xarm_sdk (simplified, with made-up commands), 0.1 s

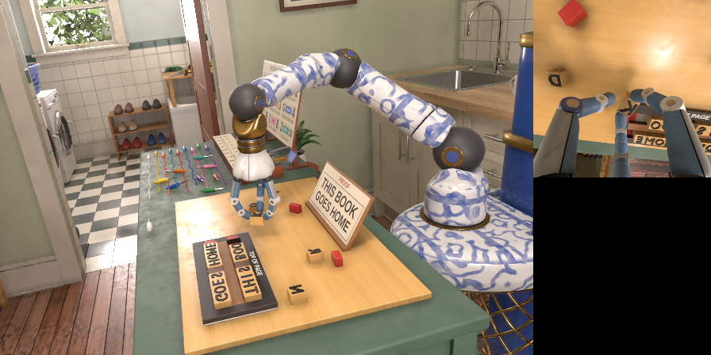R 524 -17 71, 2 -5 -100, 40 92 -4, 28, tips 0 -19 145, 21 10 146, -21 10 146. Base. Camera 645 862 480, -16 -92 -35, -97 21 -11
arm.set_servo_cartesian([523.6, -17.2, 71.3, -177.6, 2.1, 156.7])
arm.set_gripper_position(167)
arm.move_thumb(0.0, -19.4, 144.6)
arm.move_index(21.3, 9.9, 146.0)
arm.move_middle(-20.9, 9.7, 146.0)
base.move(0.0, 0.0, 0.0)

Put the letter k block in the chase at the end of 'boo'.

arm.set_servo_cartesian([567.2, 3.7, 74.9, -178.7, 6.1, 172.8])
arm.set_gripper_position(79)
arm.move_thumb(0.0, -19.6, 144.6)
arm.move_index(16.1, 9.1, 144.2)
arm.move_middle(-15.4, 9.2, 144.4)
base.move(-0.1, -0.1, 0.0)
